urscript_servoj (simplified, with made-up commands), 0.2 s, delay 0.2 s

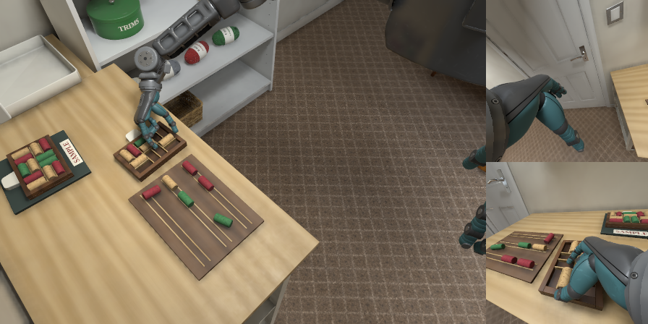R joints -28 65 11 65 137 -52 -39, 382 -615 34, 10 64 -76, 98 -19 -3, 42, tips 15 7 125, 15 84 126, 7 43 66, -10 41 59. L joints 99 33 -71 114 67 -103 88, 493 54 454, 5 -11 -99, -98 -19 -3, 96, tips 15 12 123, 21 -106 124, 4 -106 125, -13 -107 122. Torso joints 505. Base. Camera 808 -76 817, -49 -30 -82, -52 85 -1
right: servoj([-0.4939, 1.1368, 0.1875, 1.1281, 2.3959, -0.9111, -0.6864])
right: rq_move(143)
right: set_thumb([0.015, 0.007, 0.125])
right: set_index([0.015, 0.084, 0.126])
right: set_middle([0.007, 0.043, 0.066])
right: set_ring([-0.010, 0.041, 0.059])
left: servoj([1.7315, 0.5681, -1.2414, 1.9920, 1.1718, -1.7928, 1.5283])
left: rq_move(0)
left: set_thumb([0.015, 0.012, 0.123])
left: set_index([0.021, -0.106, 0.124])
left: set_middle([0.004, -0.106, 0.125])
left: set_ring([-0.013, -0.107, 0.122])
set_torso([0.505])
set_base([0.000, 0.000, 0.0000])

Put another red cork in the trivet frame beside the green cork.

right: servoj([-0.5965, 1.1752, 0.2601, 1.1849, 2.4294, -0.8880, -0.6600])
right: rq_move(135)
right: set_thumb([0.015, 0.006, 0.125])
right: set_index([0.015, 0.088, 0.126])
right: set_middle([0.006, 0.044, 0.074])
right: set_ring([-0.010, 0.040, 0.065])
left: servoj([1.7302, 0.5678, -1.2424, 1.9928, 1.1703, -1.7917, 1.5296])
set_torso([0.506])
set_base([0.000, 0.000, -0.0003])
